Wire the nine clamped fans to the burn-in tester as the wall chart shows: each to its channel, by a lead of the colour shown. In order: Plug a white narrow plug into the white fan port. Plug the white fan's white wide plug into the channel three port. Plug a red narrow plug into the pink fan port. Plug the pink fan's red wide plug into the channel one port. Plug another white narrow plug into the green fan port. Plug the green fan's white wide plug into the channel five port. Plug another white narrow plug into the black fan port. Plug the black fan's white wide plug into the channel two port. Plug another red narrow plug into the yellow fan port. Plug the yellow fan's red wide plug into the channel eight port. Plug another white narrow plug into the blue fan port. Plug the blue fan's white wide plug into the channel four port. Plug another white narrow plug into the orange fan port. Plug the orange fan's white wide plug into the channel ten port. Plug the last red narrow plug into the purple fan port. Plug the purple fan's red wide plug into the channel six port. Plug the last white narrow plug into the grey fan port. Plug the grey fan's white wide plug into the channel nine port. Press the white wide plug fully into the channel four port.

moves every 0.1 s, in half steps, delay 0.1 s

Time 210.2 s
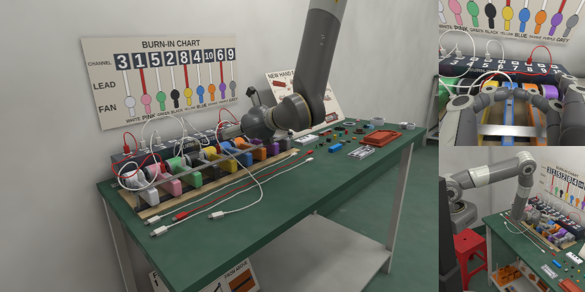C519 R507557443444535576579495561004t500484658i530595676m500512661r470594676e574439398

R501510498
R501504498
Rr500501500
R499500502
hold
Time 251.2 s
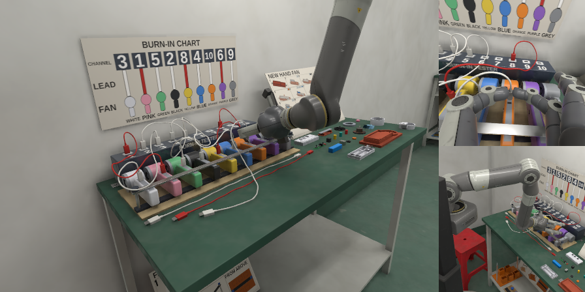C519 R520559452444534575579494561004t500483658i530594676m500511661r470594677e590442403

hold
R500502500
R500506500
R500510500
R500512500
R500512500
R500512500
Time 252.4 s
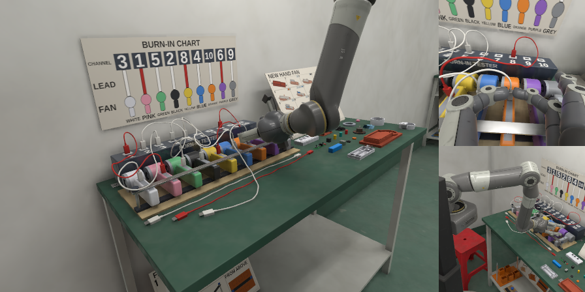C519 R520563453444534575579494561004t500483658i530594676m500511661r470595677e590446404

Rt500508495m500487492
Rt500510494i500501500m500484490r500500499
R501504498496500499500t500511493m500483489
R501504498491502495500t500512493m500482488
R500502500485502487500i500499500
R499502502479502482500
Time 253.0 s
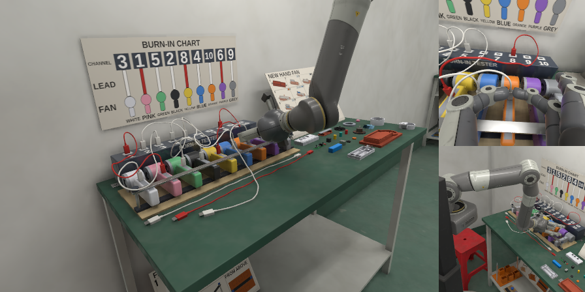C519 R520563453445539574579495561004t500483658i530595676m500511661r470594676e589444403

R499502502474502481500t500510494m500484490r500500501
R500502500473502480500t500509495m500485492r500499501
R500504500476502482500t500508496m500487493
R499508502482502484500t500509495m500486492r500499500
R500512500488500490500t500510494m500484490
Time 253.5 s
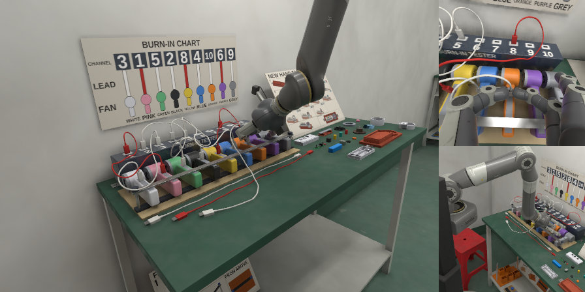C519 R520564453455563564579495561004t500483658i530594676m500511661r470594677e582428397

R500516500494500495500t500511493m500482489
R503520500t500512493r500501500
R503520500
hold
hold
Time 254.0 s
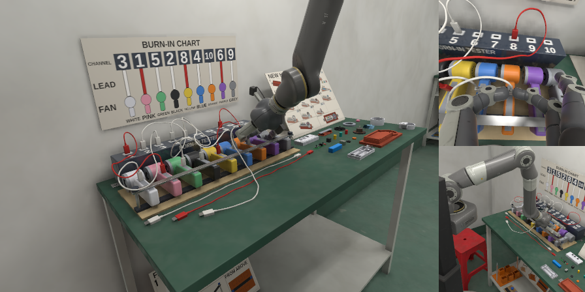C519 R520565453457566561579494561005t500483658i530594676m500511661r470595676e579426395

R500512500
R500508500
R500504500
R500500500
R500496500
hold
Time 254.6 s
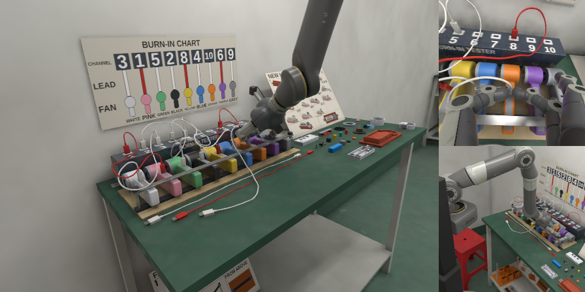C519 R520565453458567561579495561004t500483658i530594676m500511661r470595676e579426395

R499496502t500509495m500486491r500499500
Rm500484491
Rt500511494m500483489
Rt500512493m500481488r500501500
hold
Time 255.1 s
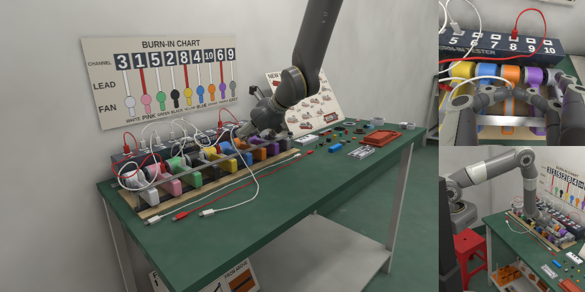C519 R520565453457567561579494561004t500483658i530594676m500510661r470594677e579425395

Rt500507497m500489494
R500500500t500501500m500499500r500499500
Rt500498500m500501500
Rt500497500m500503500
R500502500t500495500m500505500
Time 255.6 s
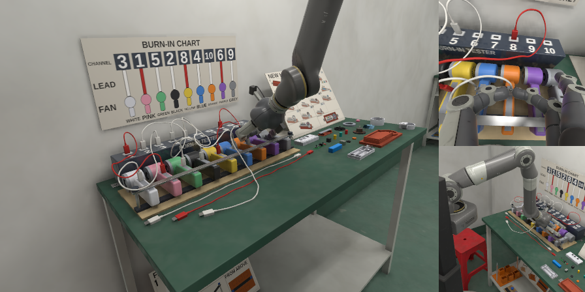C519 R520564453457567561579494561005t500482659i530594676m500511661r470594677e579426395

Rt500494499i500511494m500509499r500512494
Rt500498499i500517491m500507499r500520489
Ri500517491m500504499r500521488
Ri500516490r500514492
R504496495i500514489r500514489
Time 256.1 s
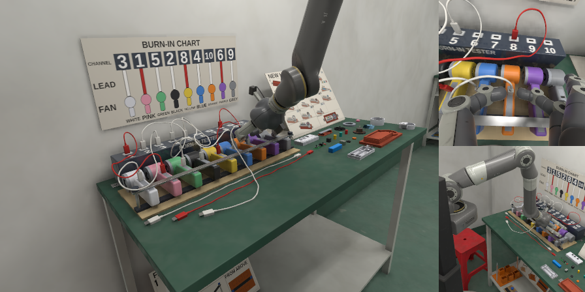C519 R520565453457567561579494561018t500478658i530611668m500519660r470613666e579426395

R506490490i500511491r500509492
R511478483i500507494r500505496
R516468475t500498500m500503500r500503497
R517464462495504503500t500489500m500511500
R513462453489510507500t500483503i500501499m500517502r500505496
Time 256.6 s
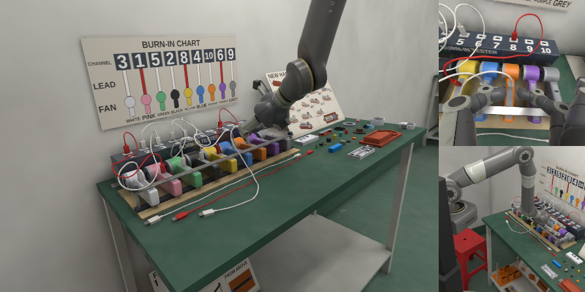C519 R523559448457567561579495561019t500478658i530624658m500520660r470619662e581421393

R508466441482514509500m500514502r500505496
R503470432477518512500t500491502
R500472432476522513500r500505496
R497476435474524512500
R492482438474524512500
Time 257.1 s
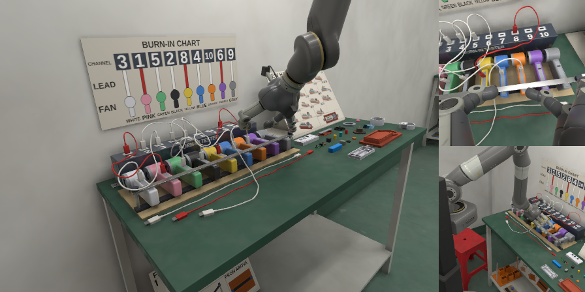C519 R525551431460574555588514545050t500462660i530624657m500536662r470623659e585408387

R488488443473522511500r500502498
R484494450474524509500
R478498458475524508500
R475506461475524505500
R473508464475526505500r500503497
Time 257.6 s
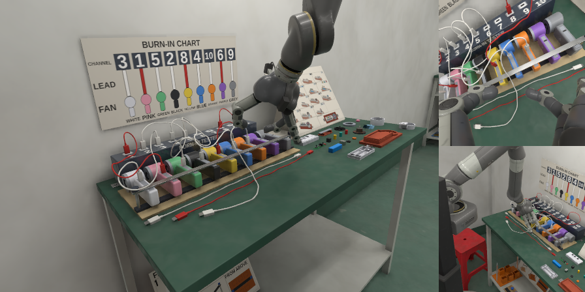C519 R521549416464582544593531518051t500462660i530625657m500536662r470623659e584401381

R474506465475526505500
R476506464475526505500
R476508464475526505500
R474508465475524505500
R474508465475524505500
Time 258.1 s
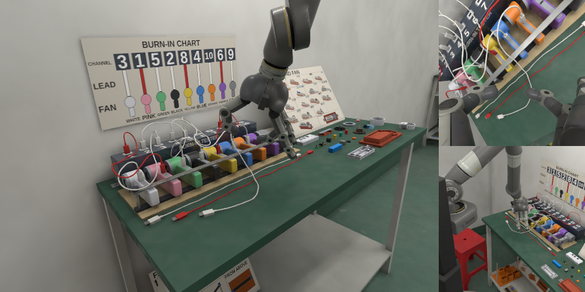C519 R514551406470590532592536485051t500462660i530625657m500536662r470622659e576399376

R474508465475526505500
R474508465475526505500
R474508465476524506500t500502498m500498498r500502498
R476508467476524506500t500511498m500489498
R479510466476526503500t500512498m500488498
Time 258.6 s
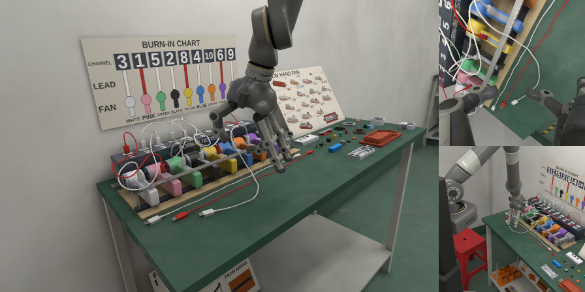C519 R507553396471594517582534455049t500463660i530625657m500535661r470622660e567399371

R474508465475526505500m500490499r500503497
R473508464475524505500t500508499m500494499
R479512466476524503500t500501499m500499499e453510466
R479516466476526503500t500502499i500498502m500495498r500502498e465516483
R479526466476524501500t500502500i500501500m500497500r500504496e461524488
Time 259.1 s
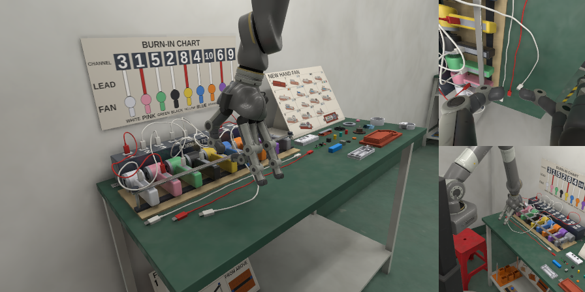C519 R500556386469595502566523429025t500474658i530624657m500523660r470621660e553399360

R477534468476522498500t500499500m500499500r500504496
R479544469474522496500t500504498i500497503m500494498r500502498
R479550472474522494500t500500499i500499500m500500501r500504496
R481554473474520494500t500504499i500499501m500495498r500503498
R481554473477518493500t500500501i500502498m500501501r500505495
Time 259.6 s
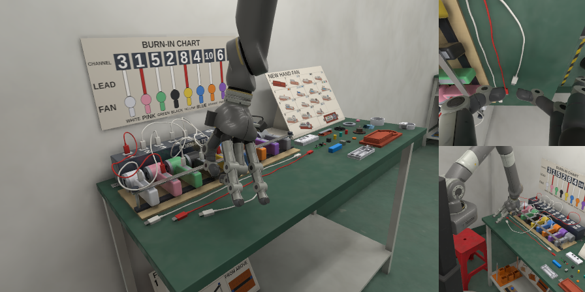C519 R494568377471595485549502413019t500476657i530622660m500519659r470619662e540410357

R487542481483514496500t500501501i500505496m500502501
R492526488490508497500i500504497
R497512495494504498500r500502498
hold
hold
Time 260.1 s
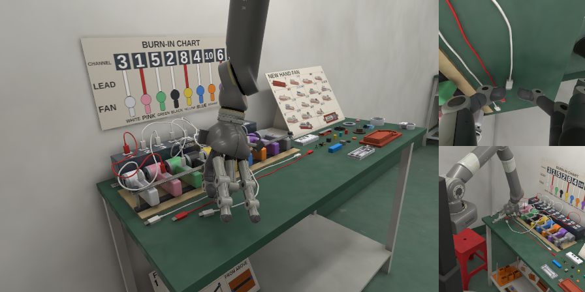C519 R491576372473593476540489409019t500477658i530625657m500520660r470624657e533420358

R500500500
hold
R500504500
R500510500
R500518500500498500500
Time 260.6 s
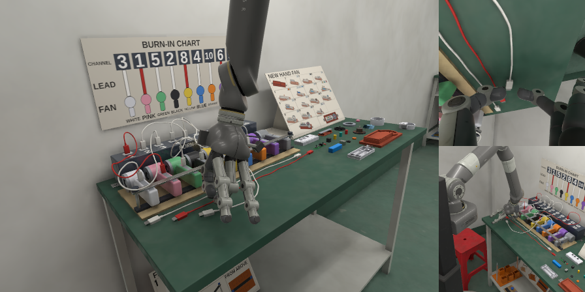C519 R491577372473593476540489409019t500477658i530624658m500520660r470624657e533421358

R500526500500496500500
R500526500
R500522500500498500500
R500516500
R501514498
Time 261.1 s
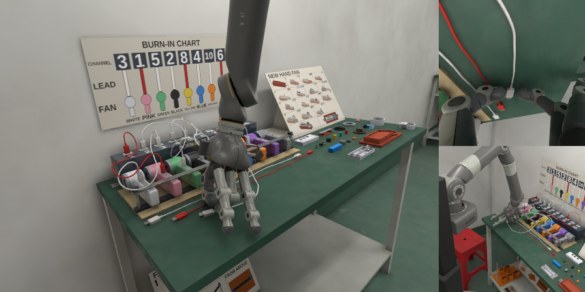C519 R491583372474593476542488410019t500477658i530624658m500520660r470624657e532426360

R500510500
R500508500t500499501
R501508498t500501501m500498500
Rt500503502m500495500
Rt500503502
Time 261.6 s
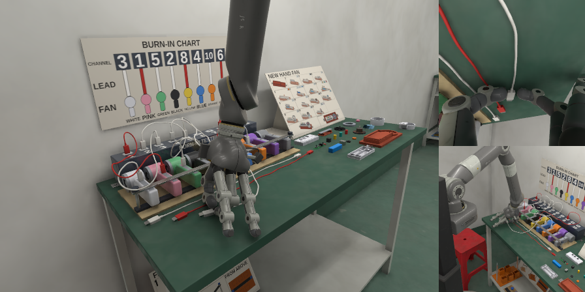C519 R491584373473593476542489410017t500479656i530624658m500520660r470624657e531428361

Rt500503502m500495500
Rt500503501m500495500
Rm500495500
Rt500498501m500499500
Rt500501500i500499500m500496498r500499502
Rt500503499i500495504m500493496r500495504
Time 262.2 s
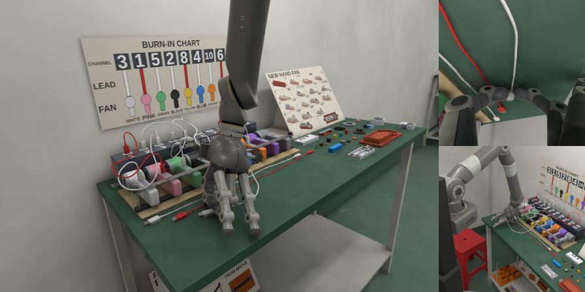C519 R491584373473593477542490410009t500482657i530624658m500514661r470624657e531427361

R503504497i500492507r500493506
R503502497i500492506m500494497r500492506
R503496497i500494504r500492506
R501488496i500494504m500494497r500492506
R500480500t500503499i500492505r500492505
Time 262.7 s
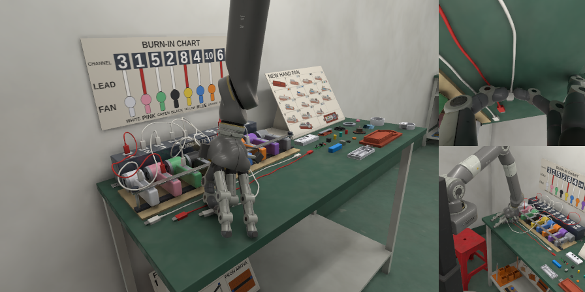C519 R491584372474593476542489410008t500481657i530613666m500513660r470616664e531427360

R500476500t500502499m500496498r500492505
R500480500t500502500i500498501r500493505
R500484500m500497498r500498502
Rr500501499
R500498500t500502499i500502498r500503498
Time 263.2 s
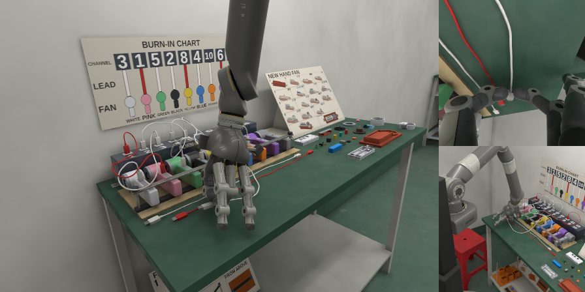C519 R491578372474593476542489410008t500481658i530607670m500513660r470606671e532423358

hold
hold
R499488504504496501500t500503498i500502499m500496498r500502499
R497472513507494501500t500504497i500497502m500494497r500496502
R495446522513490500500i500493504r500493504
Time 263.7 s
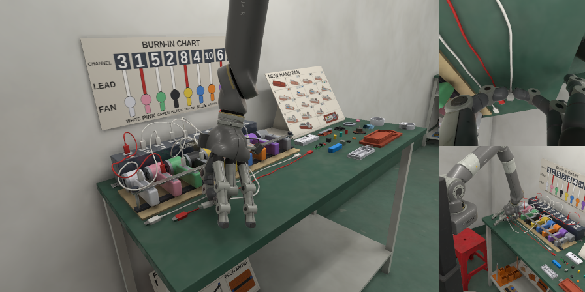C519 R491577373474594477543490410008t500481658i530609669m500513660r470609669e533422358

R494428529521484500500t500505497i500492505m500493497r500492505
R493416536524480499500i500492504r500492505e517436455
R492414538524480499500t500506497i500493504m500491496r500493503
R492416540524480499500t500507497i500494503m500490495r500496502
R496418541524480499500t500508496m500488494r500497501
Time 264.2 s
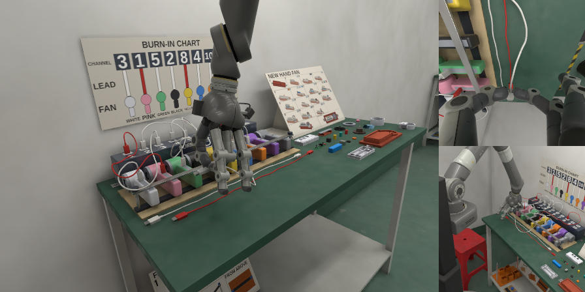C519 R489558382475596490556506418008t500481658i530599674m500513660r470599675e537406347

R498424546525480498500t500509495m500487492r500498501
R503432552527480496500i500498501m500485491r500497501
R508444556527480496500
R511452562527480496500
R515460565527480496500
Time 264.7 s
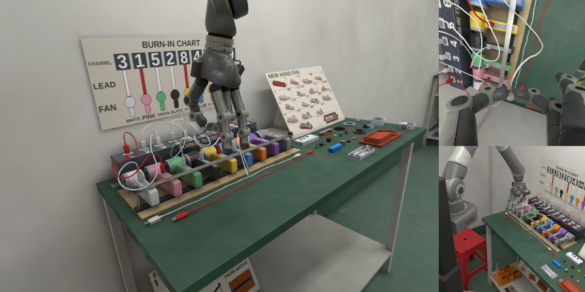C519 R489538395477597510571524434008t500482658i530595676m500513661r470595676e542395337

R519468571528480495500
R526478577529480493500
R529486580529480493500
R532490582529480493500
R533492585531480492500
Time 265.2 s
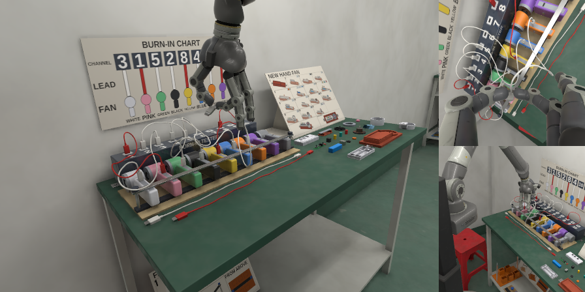C519 R495530416478593530584534458008t500482658i530595677m500513661r470594676e545393338

R533494585531480492500
R533494585529482493500
R535492585529482493500
R535492585529480493500
R533494585529478493500
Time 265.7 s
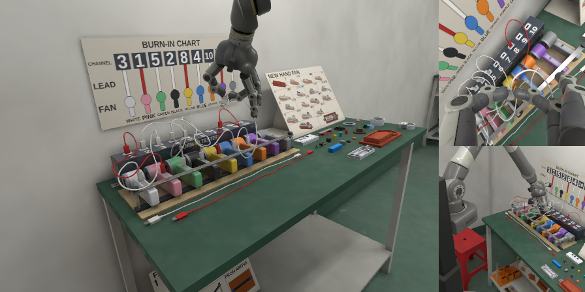C519 R505527441477583551592535485008t500482658i530595677m500513661r470594676e550394350

R533494585529480493500e536516559
R531498584529480493500
R526502577529478493500
R525508576529478493500
R521514571529478493500
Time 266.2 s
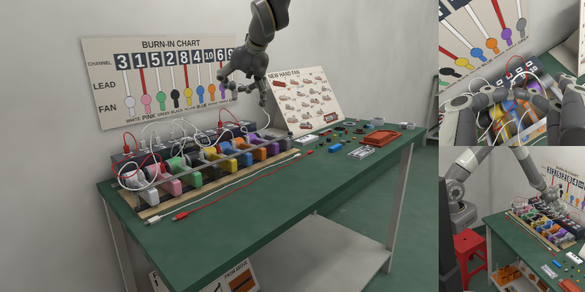C519 R513526464471569566595528513008t500482658i530595677m500513661r470594676e560399366

R515522565528478495500
R511528562528478495500e512556554
R509534557529478493500e506562552
R504538554528478492500e509568552
R501542551526478494500e507576551
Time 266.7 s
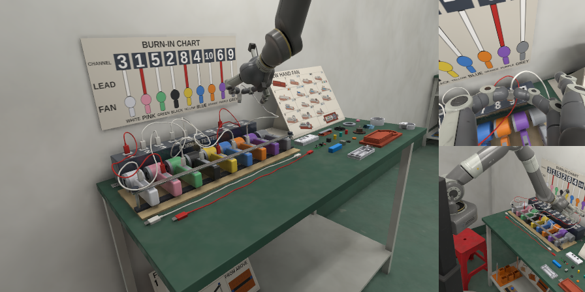C519 R517532483460552575591513539008t500482658i530595677m500513661r470594676e565413381

R501544551526478494500
R501544545526478494500
R502542538522480495500
R501538527515486497500
R500532518511492499500
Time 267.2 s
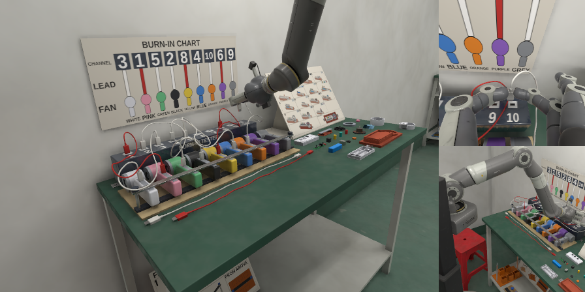C519 R517543496447537576581495558008t500482658i530595677m500513661r470594676e567433393

R499528507t500509496m500486493
R500526503t500508496m500488493
R502518501t500507496i500499500m500489494r500499500
R501512498500500500500t500505497m500492495
hold
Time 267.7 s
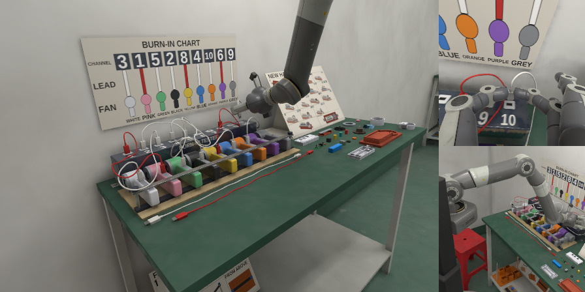C519 R517550499445534576579492561008t500482658i530594677m500513661r470594676e568442397

Ri500501500r500501500
hold
hold
R500502500
hold
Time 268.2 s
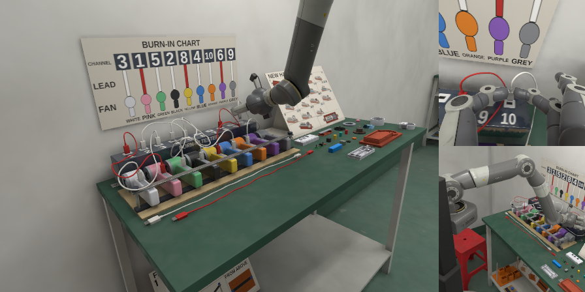C519 R517551499445534576579492561008t500482658i530595677m500513661r470595676e568443397

R500506500
R499510502
R500512500
R498512499
R498510499
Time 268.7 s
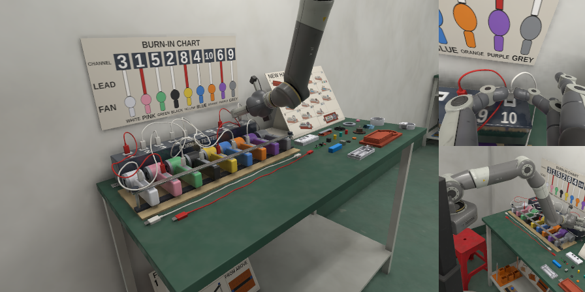C519 R517553499445534576579492561008t500482658i530595677m500513661r470595676e568445397

R500508500
R500506500
R500506500
Re491506498
Rt500506497m500490495
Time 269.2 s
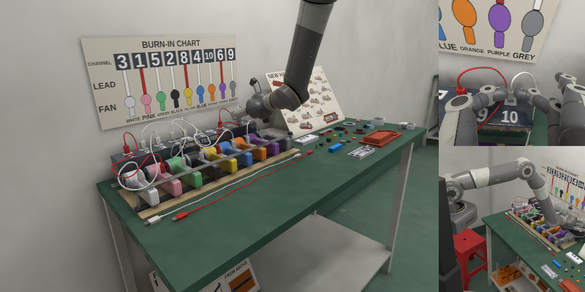C519 R517555499445534576579492561008t500482658i530595677m500513661r470595676e568447397

Rt500507496m500488494
Rt500508495m500487493
Rt500510494i500501499m500484491r500501500
R501502498497500497500t500513492m500481488
R503502500492502494500m500480488
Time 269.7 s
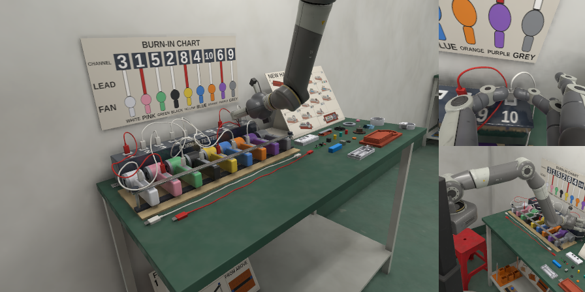C519 R517555499445534576579492561008t500482658i530595676m500513661r470595676e567447397

R502502501486502488500t500512493i500499500m500482489r500499500
R499502502482502484500t500508495i500498501m500487493r500498501
R499500502477502483500t500509495i500499501m500486493
R502500501474502481500t500507496m500490495
R500500503474502481500t500508496m500488494
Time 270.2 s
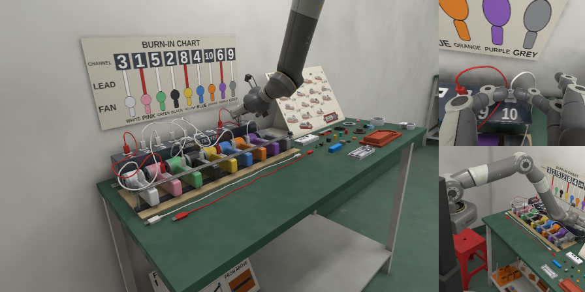C519 R517555499451552570579492561008t500482658i530594677m500513661r470594677e565440395

R500502503474502481500t500509495m500486492r500500499
R500502503477502481500t500510494m500484491
R502502501477504481500t500507496i500499500m500489494r500499500
R502504504479504485500r500501500
R503504505482502487500t500508496
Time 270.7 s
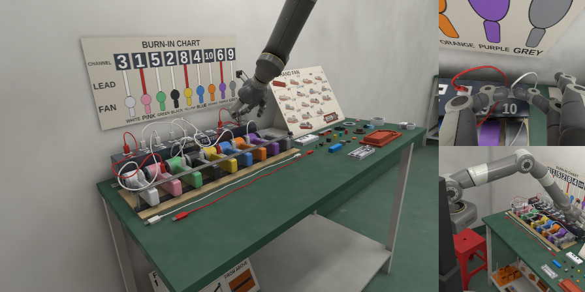C519 R517556499465574557579491560008t500482658i530593677m500513661r470593676e573435396

R505508504488500490500i500501499
R503514503494500495500t500509495m500487492
R502520501t500510494m500484491
R502526501t500511494i500501500m500483490
R502526501t500512493m500481489
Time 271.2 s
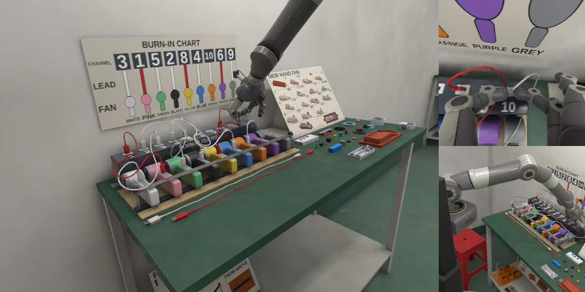C519 R517556500470580552579491560008t500482658i530594676m500513660r470594676e583440401

R503526500t500513493m500480488
R502522501
R502518501498500499500m500480489
hold
hold
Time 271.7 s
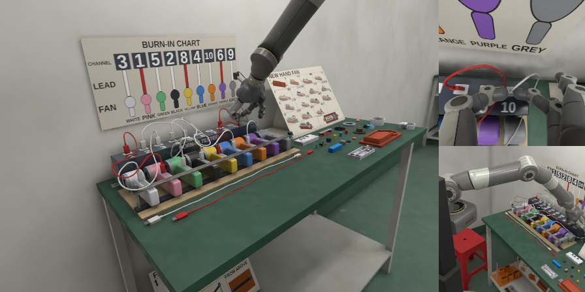C519 R517558500470580551579491561008t500481658i530595676m500513660r470594676e583441401

hold
R502516501
R502510501
R502506501
R500502500
R500498500
R500496500
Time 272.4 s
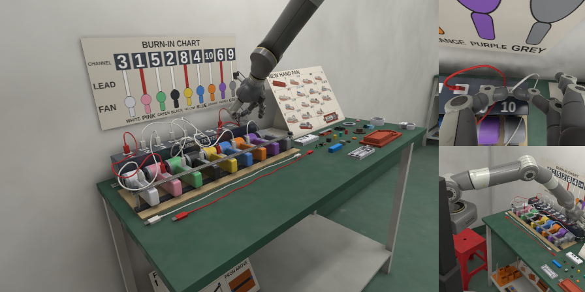C519 R518558500470581551579491560008t500481658i530595676m500513660r470594676e583441401

R499496502t500512493m500482489
R499496502t500511494i500499500m500484491r500499500
Rt500512493m500483490
Rt500513492m500481488
Rt500514492i500501500r500501500
Rt500511494m500485491
Rt500504498i500499500m500495497r500499500
R500500500t500499500i500499500m500501500r500499500
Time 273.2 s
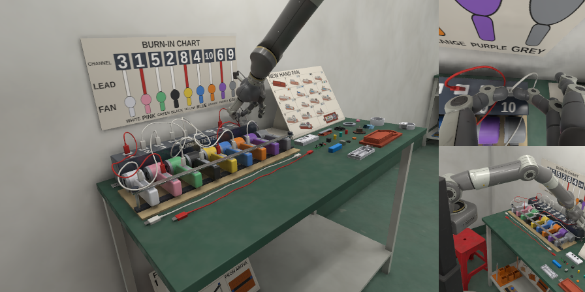C519 R517557500470581551579491560008t500481659i530595676m500512661r470594676e583440401

Rt500497500m500502500
Rt500496500m500504500
Rt500495500m500505500
Ri500514493m500508500r500514493
Rt500499499i500517491m500506499r500521489
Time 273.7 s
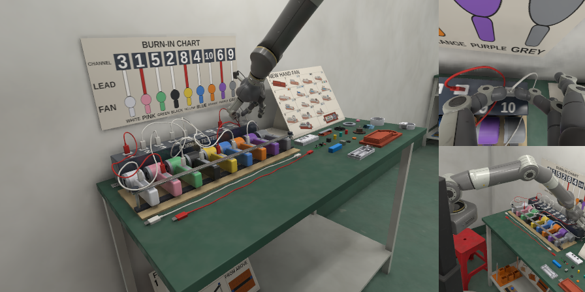C519 R517557500470580551579491561014t500478659i530593676m500516661r470593677e583440401

Ri500521488r500517490
Ri500515490r500516489
R501494496i500512491r500513490
R505488491i500510493
R509474486r500506495
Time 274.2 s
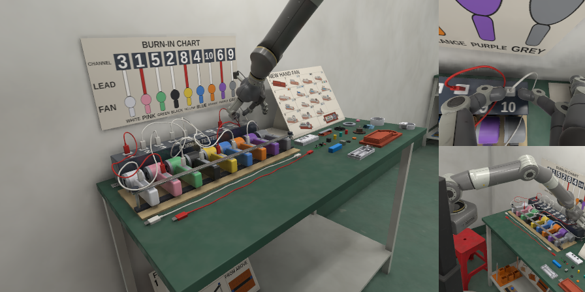C519 R518557500470581551579491561021t500477658i530618663m500521660r470618662e583440401

R512462479t500497500i500504497m500503500e515454489
R520454470t500489501m500511500e517440483
R528450464t500485503m500514503e512430476
R535448456
R540452450500498497500
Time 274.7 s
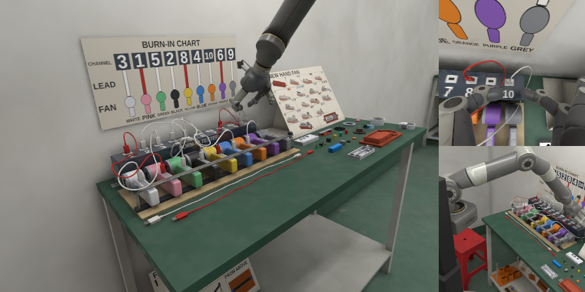C519 R522546493470580552579491560037t500469659i530624657m500530661r470624657e585425396

R541460451502494491500
R536472454503490484500t500499500m500501500
R532484459504486477500
R531492461506482471500
R529496462507480470500
